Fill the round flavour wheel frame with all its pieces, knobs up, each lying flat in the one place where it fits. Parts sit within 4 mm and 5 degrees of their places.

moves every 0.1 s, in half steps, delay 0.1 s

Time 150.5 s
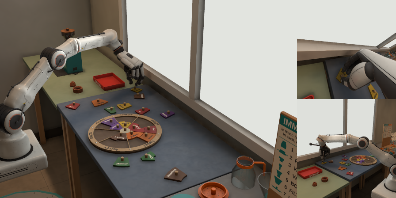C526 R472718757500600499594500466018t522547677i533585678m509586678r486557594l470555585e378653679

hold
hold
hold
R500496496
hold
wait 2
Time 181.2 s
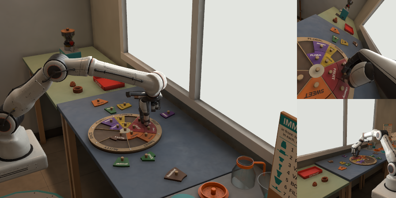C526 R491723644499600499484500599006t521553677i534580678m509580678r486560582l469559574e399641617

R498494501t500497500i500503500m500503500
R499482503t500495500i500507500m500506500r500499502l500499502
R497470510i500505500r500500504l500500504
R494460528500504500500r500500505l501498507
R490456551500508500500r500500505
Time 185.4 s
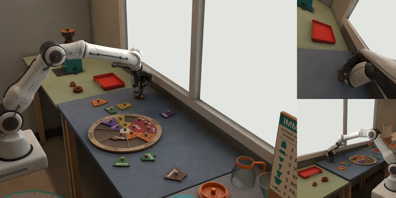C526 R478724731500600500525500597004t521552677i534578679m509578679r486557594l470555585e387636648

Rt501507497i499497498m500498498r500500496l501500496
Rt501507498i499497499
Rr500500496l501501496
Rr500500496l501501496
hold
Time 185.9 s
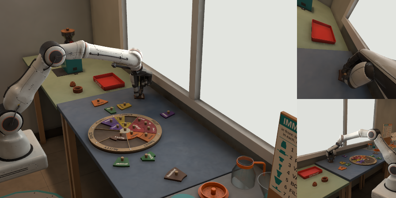C526 R478725731500600500525500597004t521554676i534578678m509579678r486557589l470556580e387636648

R497496499t500505499r499501496l500501497
hold
Rr500501496l500501497
hold
Rr500502498l500501498
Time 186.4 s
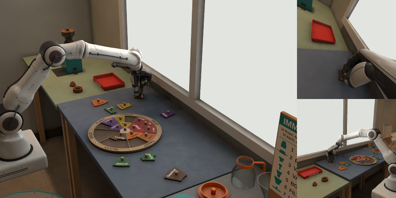C526 R478724731500600500525500597004t521554676i534579678m509579678r486558583l470558575e387636648

R499490498
R499478496
R498460488500506500500
R493444475500514500500
R489446459500522500500
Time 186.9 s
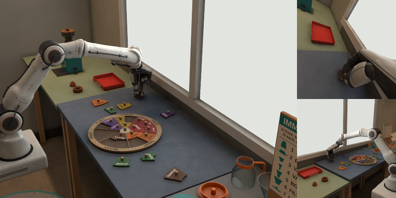C526 R478719729500600500528500596004t521554676i534579678m509579678r486560582l469559574e384633646

R487466443500530500500
R483488434500534500500
R483492432500536500500
R484490431500536500500
R484492429498536501500
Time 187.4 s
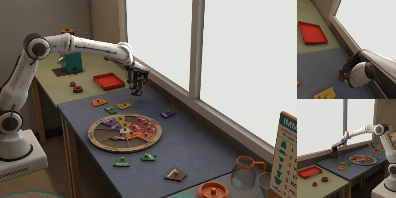C526 R474712713500600501556499583004t521554676i534579678m509579678r486560582l469559574e369622636

R483492432497536499500
R483490432497536499500
R482490430498536501500
R484490429496538501500
R484490431496536501500
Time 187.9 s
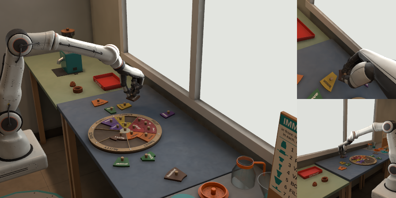C526 R470710695500600502581499559004t521554676i534579678m509579678r486560582l469559574e354616628

R483492432498536501500
R484494429497538499500
R484494431496538500500
R485494433496536501500
R484498431496536501500
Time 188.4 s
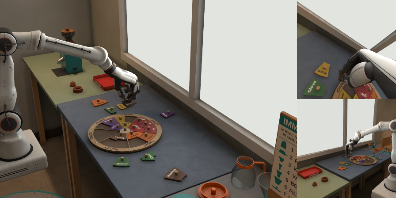C526 R466708676500600501596499528004t521554676i534579678m509579678r486560582l469559574e342614622

R484500429496536501500
R484500431496536501500
R484502431498538501500
R484504431498538501500
R484506429496538501500
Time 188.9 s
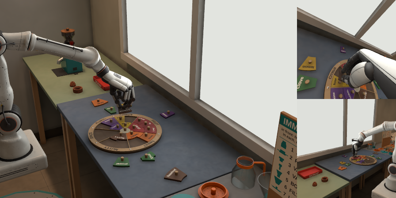C526 R461709658500600502600500493004t521554676i534579678m509579678r486560582l469559574e334613619

R484506431496538501500
R485506433496536501500
R484508431496536501500
R484508431496538501500
R484508431498538501500
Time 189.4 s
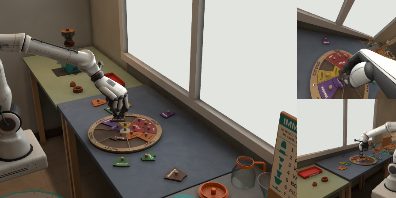C526 R457711639500600501591500459004t521554676i534579678m509579678r486560582l469559574e330614618

R485508433498536501500
R484508431496538501500
R484506431496538501500
R484504431498536501500
R487508437499534503500
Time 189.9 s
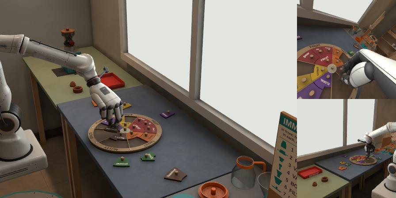C526 R452713620501600501572500430004t521554676i534579678m509579678r486560582l469559574e329614618

R488516447497530503500
R491522460496522501500
R496524478498512501500
R498518490
hold
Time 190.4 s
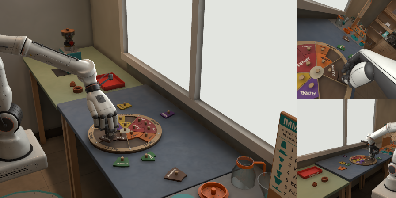C526 R450718610500600501556501417004t521554676i534579678m509579678r486560582l469559574e332613619

R500502500498500501500
hold
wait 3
R500500500
hold
hold
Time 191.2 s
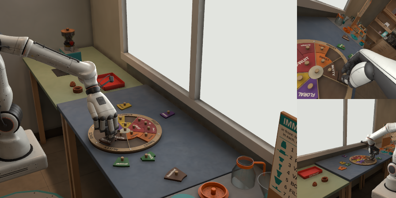C526 R450719609500600500556500417004t521554676i534579678m509579678r486560582l469559574e333613619

hold
R500502500
R502506499
R500508500
R500508500
R500508500
R499510498
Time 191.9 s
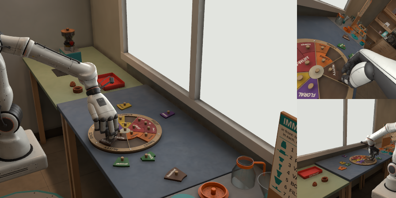C526 R450720610500600500556500417004t521554676i534579678m509579678r486560582l469559574e334613619

R496508501500504500500
R496504501500506500500
R498502501
R498500501
hold
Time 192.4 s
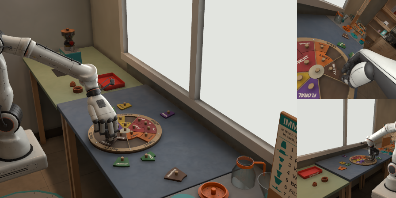C526 R450722610500600500554500416004t521554676i534579678m509579678r486560582l469559574e335613619

hold
R500502500t501504499i500498499m499498499
Rt500501500i500499500m500499500
Rt500499500i500501500m500501500
Rt500498500i500502500m501502500
R500500500t500498500i500503500m500502500
R500496500t500497500i500503500m500503500
R501484497500502500500t500495500i500506500m500505500r500499502l500499502
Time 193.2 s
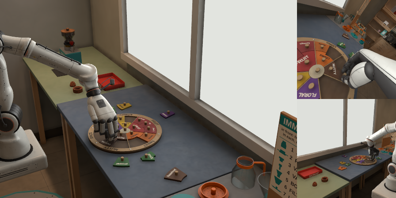C526 R450722610500600500554500416008t521552676i534581678m509581678r486560582l469559574e335613619

R507472495i500504500r500500504l501497504
R521462483500506500500r500499505l501497505
R542458469500512500500r500500505l501497504
R566466454500516500500r499501504l501498504
R581478443500520500500r499500503l501500502
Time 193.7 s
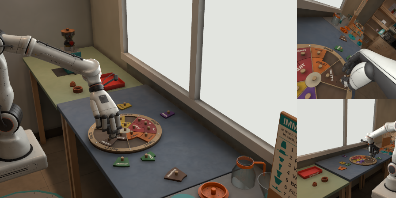C526 R457713605500600501548500412017t521547676i534585678m509586678r486559588l470554580e342614620

R587490437500522500500r500500503l501500502
R589496436497524499500l500501502
R589504436497524499500r500499502
R586512439499522498500l500501502
R576516445499520498500r500499501
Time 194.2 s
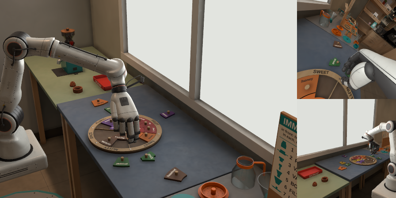C526 R480712588499600501528501404017t521547676i534585678m509586678r486558592l470555583e369620619

R559518458497516497500r500499501
R537520473497510497500r500499501
R517520487
R505510496
hold
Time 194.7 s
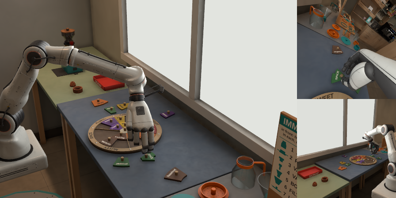C526 R492718579499600501518501402017t521547676i534585678m509586678r486557594l470555585e381626617

hold
hold
hold
hold
R496498501
hold
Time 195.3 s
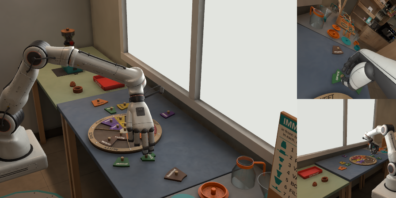C526 R492718580500600500518500402017t521547676i534585678m509586678r486557594l470555585e381626617

hold
hold
R497508499
R497518499
R497522499
R499520498t500502500i500497500m499497500
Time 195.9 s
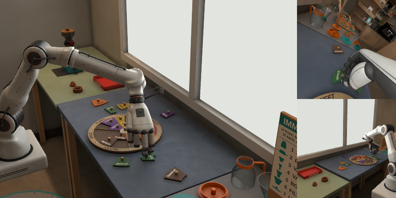C526 R492721580500600500519500402017t521547676i534585678m509586678r486557594l470555585e381626617

R500516500t500504500i500495500m499495500
R498510501i500495500m500495500
R498504501t500504500i500495500m500495500
Rt500504500i500495500m500495500
Ri500494500m500494500
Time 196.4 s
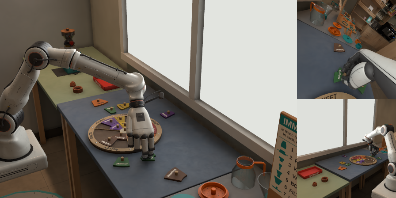C526 R492724580500600500518500402006t521552676i534579678m509579678r486557594l470555585e382627617

Rt500501499i499499499m500499499
Rt501505498i499498498m500499498r500500497l501501498
R498500501t501507498m500499498r500500496l501501496
Ri499497499m500498499r500500496
Rt501505499m500497499r500500496l501501496
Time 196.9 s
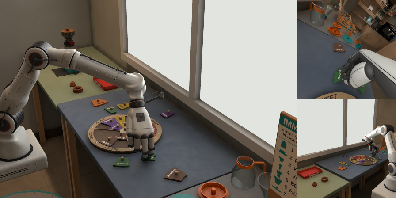C526 R492724580500600500518500402004t521553676i534578678m509578678r486557590l470556582e382627617

R498490501r500500496l501501497
R496476501500498500500r500501496l500501497
R493462505500492500500r500501496l500500497
R489452511500482500500r500501496l500501497
R486454514500474500500
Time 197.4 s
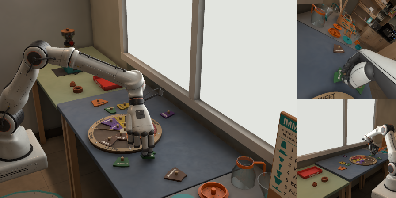C526 R491719580500600500523500403004t521553676i534578678m509578678r486558584l470557576e378624617

R483468517499466498500r499502498l500501498
R482482520499462498500
R481490522502462499500
R481494522502462499500
R480496520500464500500
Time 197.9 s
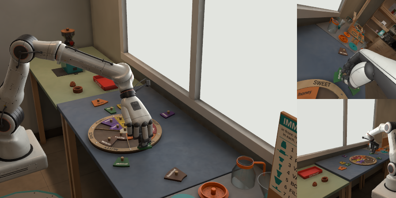C526 R487713586500600500553500415004t521553676i534578678m509578678r486560582l469559574e365618617

R480496520500462500500
R483494522502462499500
R483494522502462499500
R482494520502464499500
R480494520502464499500
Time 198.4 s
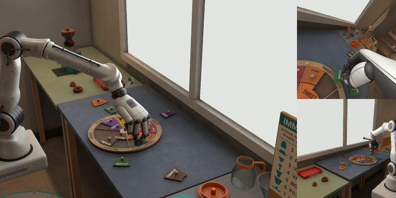C526 R483712591499600500580500440004t521553676i534578678m509578678r485560582l469559574e354615617

R483494522502462499500
R483494522502462499500
R482494520502462499500
R481494522502462499500
R483496522502464499500
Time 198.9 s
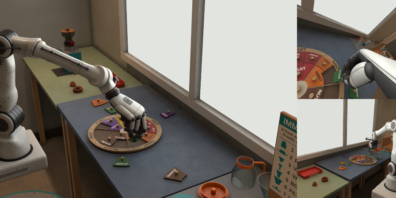C526 R478711597500600499596500472004t521553676i534578678m509578678r485560582l469559574e346614617

R483498522502464499500
R483498522503462501500
R483496522503462501500t500505498m500498499
R483498522502462499500
R481500522502462499500
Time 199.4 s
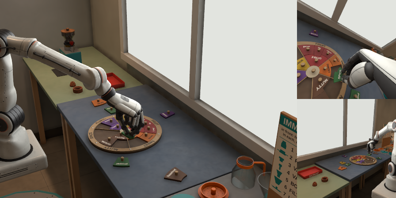C526 R473710603500600499600500507004t521553676i534578678m509578678r485560582l469559574e344614617

R481500524503462501500
R483500524503462501500
R483502522503462501500
R483502522503462501500
R483502524503462501500
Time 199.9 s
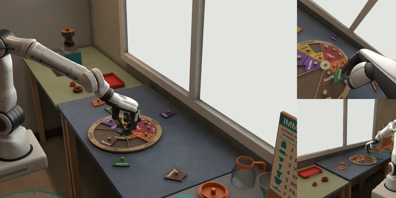C526 R469711609501600499591499542004t521553676i534578678m509578678r485560582l469559574e345614617

R483502524503462503500
R481504522501460504500
R482504520501462502500
R483502522503462501500
R483504522503462501500
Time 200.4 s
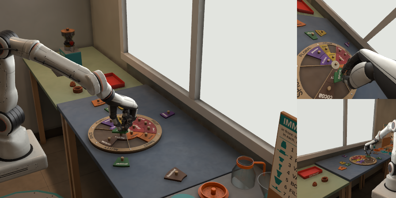C526 R464712614501600499570500571004t521553676i534578678m509578678r485560582l469559574e350615615

R483504522501462502500
R483502522501462504500
R481504522501462504500
R483504522501462502500
R481502524501462502500
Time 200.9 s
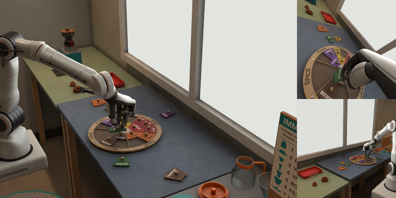C526 R460713620501600499540500591004t521553676i534578678m509578678r485560582l469559574e356616614

R481502522501462504500
R483504522501462504500
R484510519501466502500
R486516518501472502500
R490518512501478502500
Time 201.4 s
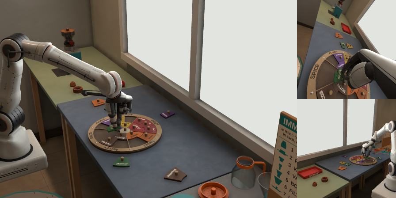C526 R455715626501600500507500600004t521553676i534578678m509578678r485560582l469559574e362618614

R494520507501486502500
R495516504501494502500
R496508501501498502500
hold
hold
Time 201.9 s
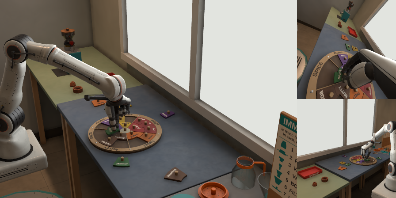C526 R454719628500600500498500600004t521553676i534578678m509578678r485560582l469559574e364619613

hold
R498502501
R498506501
R498508501
R500508500
R503508501
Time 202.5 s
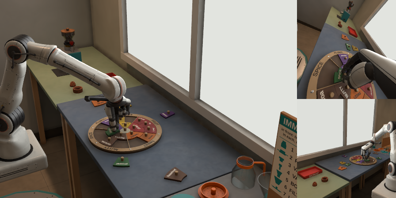C526 R454720628500600500498500600004t521553676i534578678m509578678r485560582l469559574e365619613

R503508501
R503506501
R503504501
hold
hold
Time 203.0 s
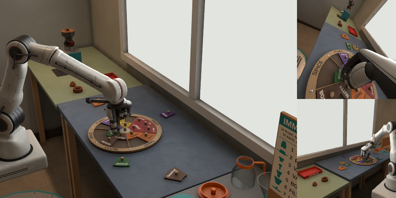C526 R455722628500600500498500600004t521553676i534578678m509578678r485560582l469559574e367619613

hold
R500500500t500502500i500499500m500499500
R500502500t501500500i500499500m500499500
Rt500499500i500501500m500501500
Rt500499500i500502500m500502500
R498498501t500498500i500503500m500503500
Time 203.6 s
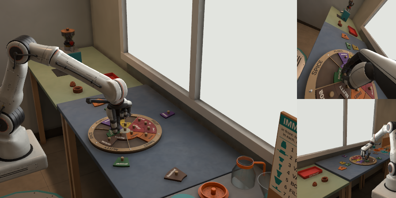C526 R455722628500600500498500600006t521551676i534579678m509578678r485560582l469559574e367619613

R498494501t500497500i500503500m500504500
R499484503t500496500i500504500m500505500
R499472509t500498500i500504500m500505500r500499503l500499502
R500460528i500503500r500500505l501498505
R502456551r500499506l500499505
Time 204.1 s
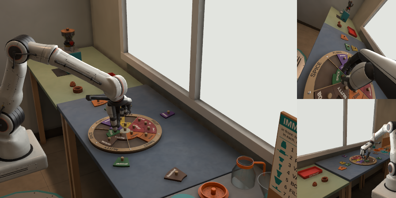C526 R455717631500600500498500600016t521548676i534585678m509585678r486559585l469557577e365619614

R506466577r500500505l500500504
R507478596l500500504
R506484607r500500503l501500502
R506486605r500500503l501500502
R508490604502502499500l501499502
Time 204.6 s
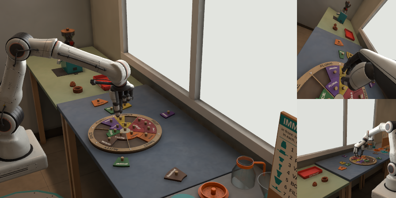C526 R457711656499600499498501600016t521548676i534585678m509585678r486559591l469557582e364618620

R508494606r500499502
R508504604
R508510606r500499501l501499501
R508512604r500499501
R507512602
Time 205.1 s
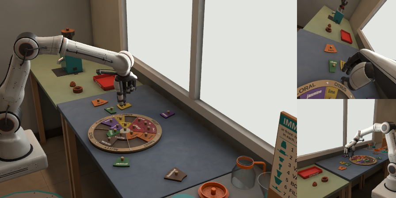C526 R460712685499600499499501600016t521548676i534585678m509585678r486557594l470555584e369621628

R505516586
R506518571
R504518544
R501518519
R500512504
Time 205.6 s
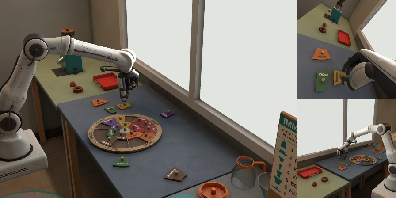C526 R461717701499600499499501600016t521548676i534585678m509585678r486557594l470555585e374624634

R500504500
hold
hold
hold
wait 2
R500498496
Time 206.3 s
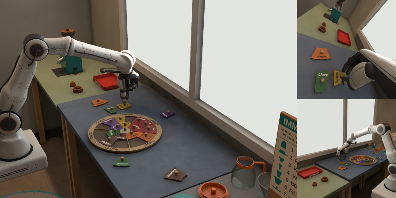C526 R461718701500600500499500600016t521548676i534585678m509585678r486557594l470555585e374624634

hold
hold
hold
R497510499
R498520501
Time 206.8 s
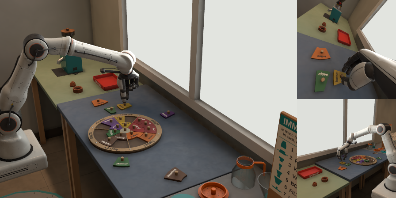C526 R462719701500600500499500600016t521548676i534585678m509585678r486557594l470555585e374624634

R500526500
R499522498t500502500i500497500m500498500
R499518498t500504500i500495500m500495500
R499512498i500495500
Rt500503500i500494500m500495500
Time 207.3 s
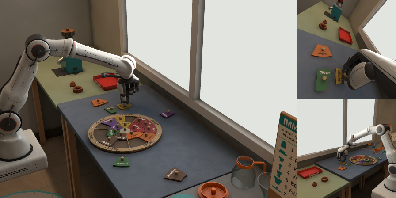C526 R462724701500600500499500600009t521551676i534581678m509581678r486557594l470555585e376625634

R497500499t500503500i500494500m500495500
Rt500503500i500494499m500495500
Rt500501499i499499499m500500499
Rt501505498i499498499m499499498r500501497l500501497
Rt501506498m499498498r500500496l501500496
R499498498r500500496l501501496
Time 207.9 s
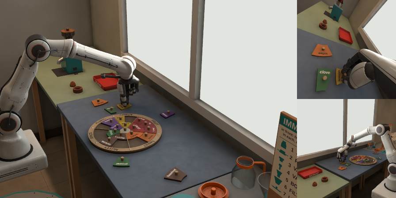C526 R462725701500600500499500600004t521552676i534577678m508578677r486557591l470556582e376625634

R499486498500502500500r500500496l501501496
R499472496500504500500t501504499r500500496
R500454489501512497500t500503499i499498499m500499500r500501496l500501497
R502450484500522500500
R503458480500530500500r500502498
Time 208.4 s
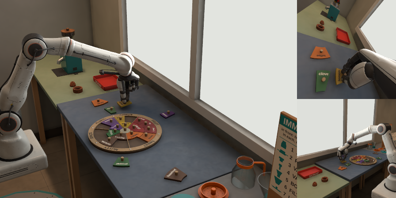C526 R462716699500600500509500600004t521552676i534577678m508578677r486558585l470557577e371622632

R504474477500536500500t501504499
R503484475500538500500i499497499m500498499r499501498l500501499
R503492475500536500500t501505499r499501498l500501498
R503494473499536498500
R503494473499538498500r500501498
